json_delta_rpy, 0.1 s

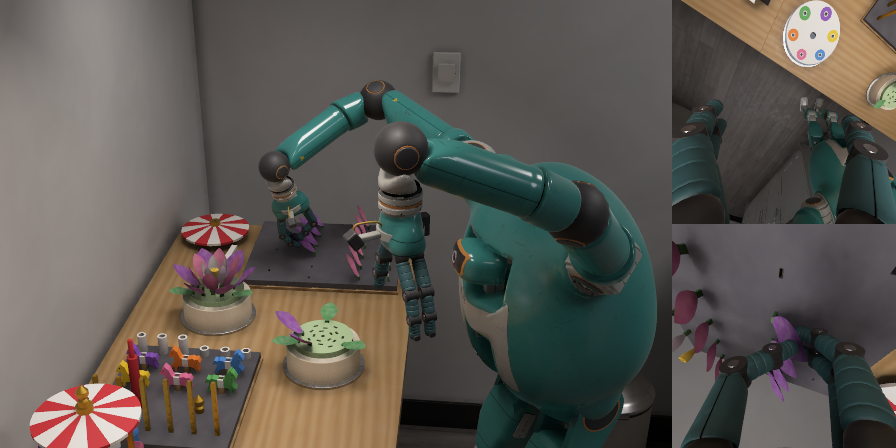R 322 -544 74, -33 -18 -93, 92 -26 -28, 0, tips 0 6 136, 12 18 148, -12 17 148. L 489 375 440, 0 1 -100, 0 -100 -1, 126, tips 0 75 145, 12 -74 147, -12 -74 147. Base. Camera 983 1431 1148, -32 -84 -45, -93 36 -2

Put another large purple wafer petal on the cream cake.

{"right": {"position": {"x": -0.1, "y": 0.1, "z": 9.9}}}
